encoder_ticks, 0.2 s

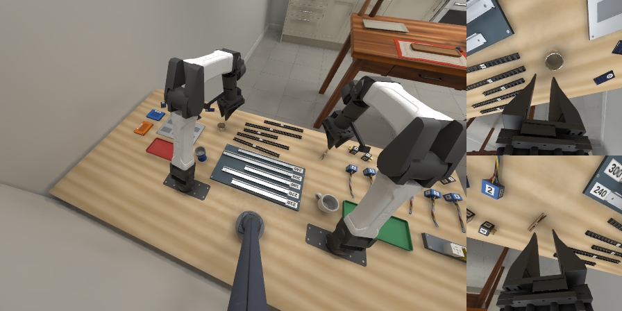R joints 14 26 76 77 88 -21, 402 -226 106, 1 3 -100, -57 82 2, 30. L joints 7 25 79 76 87 -26, 402 266 98, -1 -5 -100, 54 84 -5, 30. Camera -96 25 631, 49 19 -85, 36 -93 0
2206,2338,2918,2922,3053,1811,30,2130,2335,2943,2917,3036,1758,30

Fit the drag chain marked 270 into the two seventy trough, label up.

2281,2340,2928,2882,3040,1755,30,2164,2320,2985,2877,3017,1664,30
